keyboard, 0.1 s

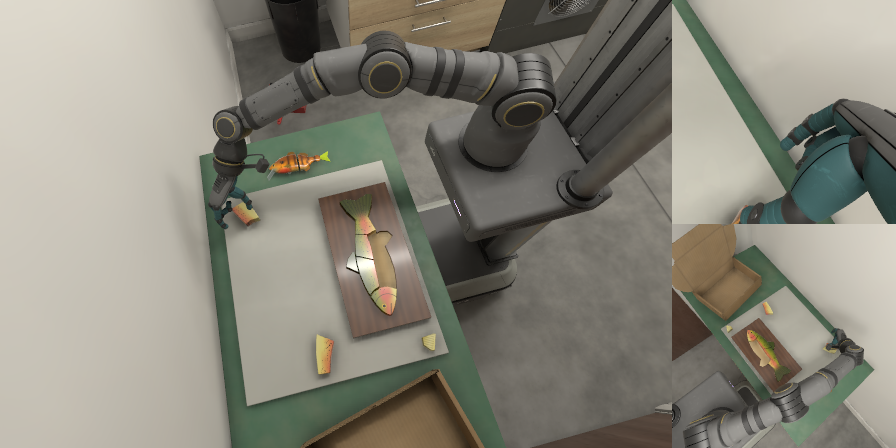R -285 750 346, 16 96 -21, -73 -3 -69, 39, tips 13 4 104, 13 74 106, 5 37 62. Base. Camera 838, -6 92 39, 100 7 0

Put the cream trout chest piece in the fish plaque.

B -1 -13 -0.1
